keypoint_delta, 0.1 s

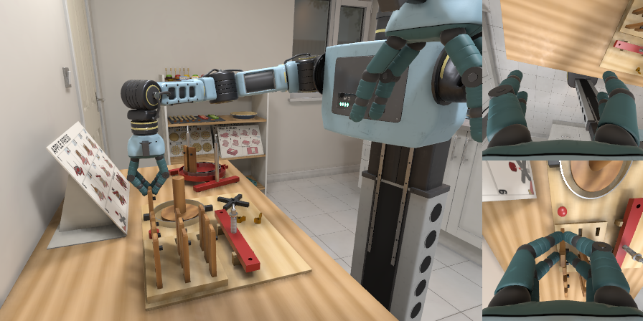R -223 267 676, -1 100 0, 96 1 28, 0, tips 19 -6 130, 19 8 130, -19 11 131, -19 -11 131. L 195 45 324, 0 100 0, -51 0 86, 112, tips 19 66 131, 19 -66 131, -19 -66 131, -19 66 131. Base. Camera 1212, 0 28 96, 100 0 0

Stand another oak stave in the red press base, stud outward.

R488477574501500504503499495t500502499i500496499m500495498r500505498 L500500501500499500500499500 B500500500
